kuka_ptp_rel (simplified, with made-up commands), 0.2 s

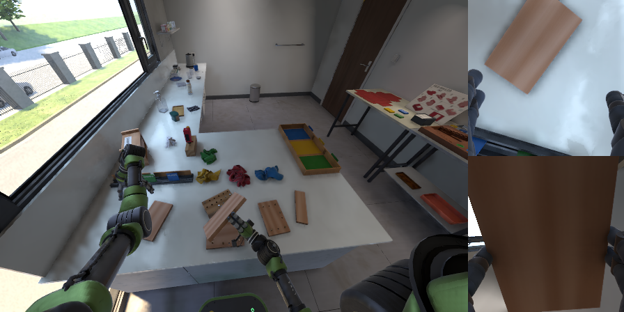R joints -13 -23 101 -60 31 40, 436 -13 1053, 42 62 67, -69 -26 68, 113, tips 0 -64 146, 12 66 147, -12 66 147. L joints 16 44 57 -43 -108 -110, 618 448 988, -26 -7 -96, -22 98 -1, 126, tips 0 75 146, 12 -74 147, -12 -74 146. Torso joints 677. Base. Head -6 43. Camera 116 -8 1688, 72 -8 -69, -10 -99 0

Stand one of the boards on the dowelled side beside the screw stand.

R: PTP_REL {A1 7.52, A2 0.90, A3 -0.08, A4 -5.60, A5 6.91, A6 -6.86}
R: GRIP(98.1)
